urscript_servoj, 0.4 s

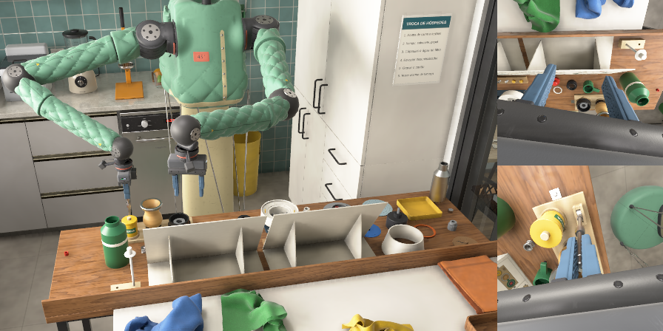R joints 44 79 -83 130 57 -67 152, 452 -409 965, 0 0 -100, -100 8 0, 7. L joints 76 -3 -67 57 65 -101 39, 918 -211 1233, 0 0 -100, -27 -96 0, 64. Torso joints 934. Base. Camera 2303 -352 2081, -85 20 -48, 23 97 1
servoj([0.7678, 1.3839, -1.4449, 2.2731, 0.9891, -1.1772, 2.6510]) # right
rq_move(239) # right
servoj([1.3279, -0.0504, -1.1753, 1.0018, 1.1383, -1.7600, 0.6889]) # left
rq_move(106) # left
set_torso([0.934])
set_base([0.000, 0.000, 0.0000])

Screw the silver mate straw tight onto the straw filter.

servoj([0.7677, 1.3836, -1.4454, 2.2725, 0.9906, -1.1756, 2.6502]) # right
rq_move(204) # right
servoj([1.3281, -0.0508, -1.1753, 1.0009, 1.1383, -1.7598, 0.6885]) # left
set_base([0.000, 0.000, -0.0001])
